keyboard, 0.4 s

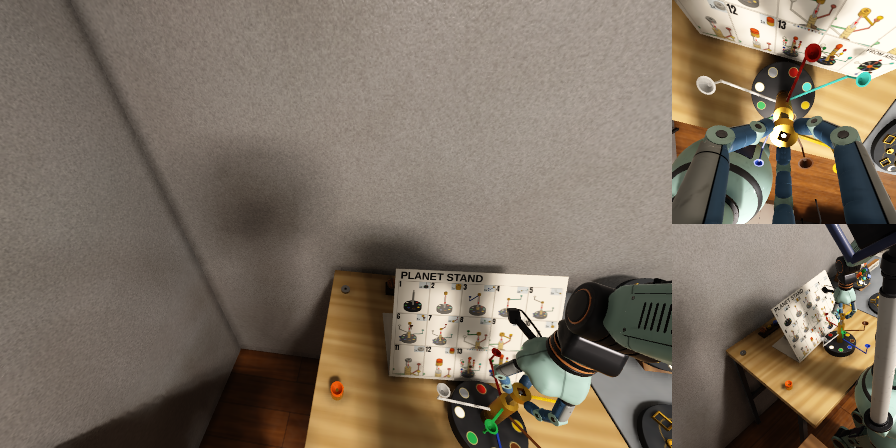R 351 530 172, 1 100 2, 94 0 -33, 27, tips 0 -21 146, 18 10 146, -19 10 146. Base. Camera 733, 0 61 79, 100 0 0

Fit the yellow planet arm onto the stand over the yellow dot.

> f10 x14
